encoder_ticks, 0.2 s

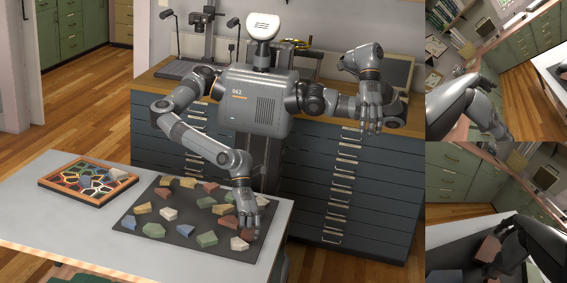R joints 75 30 -73 81 -124 55 -138, 570 117 38, 1 1 -100, 85 53 1, 48, tips 17 2 124, 27 89 125, 6 44 75, -13 40 66. L joints -13 84 64 134 91 -108 48, 371 401 384, 0 0 -100, -96 -29 0, 96, tips 17 13 122, 29 -106 123, 6 -107 125, -18 -107 121. Torso joints 606. Base. Camera 1947 373 990, -87 -25 -42, -30 95 6
2897,2386,1220,2969,640,2669,473,48,17,2,124,27,89,125,6,44,75,-13,40,66,1896,2998,2773,3572,3084,820,2599,96,17,13,122,29,-106,123,6,-107,125,-18,-107,121,606,0,0,2048

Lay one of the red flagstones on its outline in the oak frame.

2891,2383,1214,2966,631,2660,478,41,17,5,124,27,86,125,6,44,74,-13,41,66,1896,2998,2773,3572,3084,819,2599,96,17,13,122,29,-106,123,6,-107,125,-18,-107,121,606,0,0,2048
